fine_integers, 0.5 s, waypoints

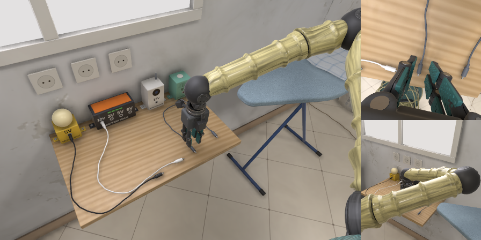R 583 -332 61, 0 0 -100, -41 -91 0, 28. Camera 314 156 752, 38 -56 -73, -79 -61 6
58344,-33186,6094,30686,-6597,-44,2847

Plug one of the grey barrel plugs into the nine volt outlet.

58734,-33455,1631,30874,-5659,146,2848
